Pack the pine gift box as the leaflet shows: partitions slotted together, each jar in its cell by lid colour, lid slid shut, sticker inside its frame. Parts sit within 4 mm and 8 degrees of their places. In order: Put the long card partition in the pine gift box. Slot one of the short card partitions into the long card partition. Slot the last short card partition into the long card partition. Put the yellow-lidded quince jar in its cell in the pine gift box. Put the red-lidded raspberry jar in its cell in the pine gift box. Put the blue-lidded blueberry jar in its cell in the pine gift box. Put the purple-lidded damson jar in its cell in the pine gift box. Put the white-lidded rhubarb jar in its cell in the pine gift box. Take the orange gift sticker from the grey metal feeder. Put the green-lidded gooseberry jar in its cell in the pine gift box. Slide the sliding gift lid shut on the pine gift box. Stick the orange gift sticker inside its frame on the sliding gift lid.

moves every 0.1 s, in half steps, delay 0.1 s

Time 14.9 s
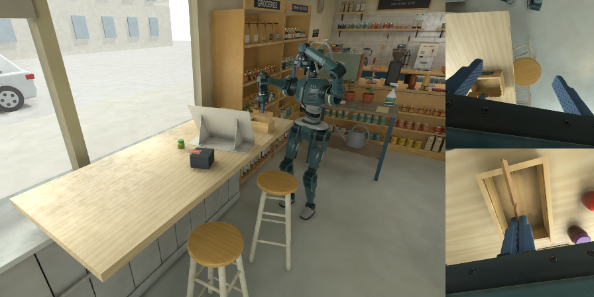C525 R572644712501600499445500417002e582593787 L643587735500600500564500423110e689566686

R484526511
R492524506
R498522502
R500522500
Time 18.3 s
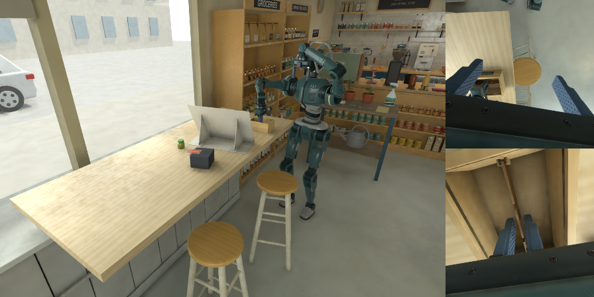C525 R569667714500600500444500417016e578604788 L643587735500600500564500423110e689566686

R500428504e508460506
R491426522
R480438545500500500516
R469464573
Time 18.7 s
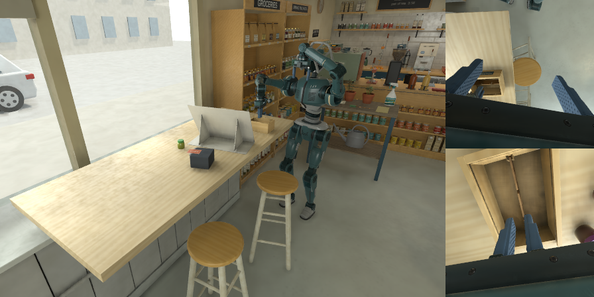C525 R567652717499600500444500417016e578596791 L643587735500600500564500423110e689566686

R460488595
R456500602e474496597
R456500602500498500500e482498597
R456500604e488504596
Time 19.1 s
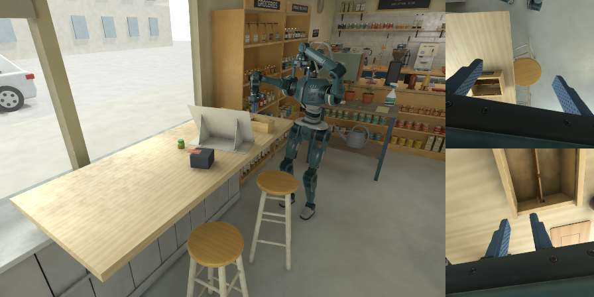C525 R558649737499600499444499417032e572594809 L643587735500600500564500423110e689566686

R456500604e494508594
R456500602e499510588
R456502604e505512586
R456500604
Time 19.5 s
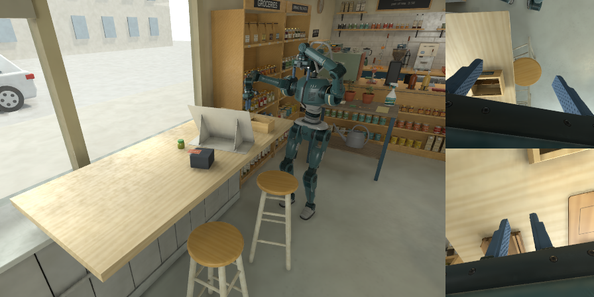C525 R548649760500600499445499417032e570595830 L643587735500600500564500423110e689566686

R456500602
R456500596
R463500585500498500500
R471500567
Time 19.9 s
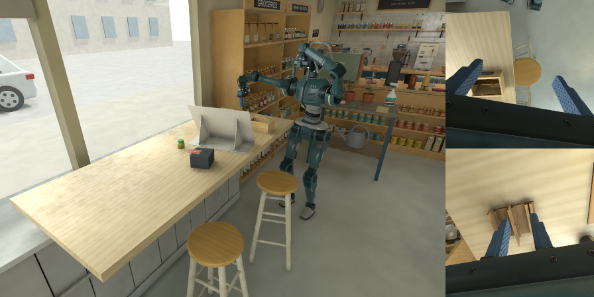C525 R539649782500600499445499417032e573599847 L643587735500600500564500423110e689566686

R480500545
R489498522
hold
R500500500
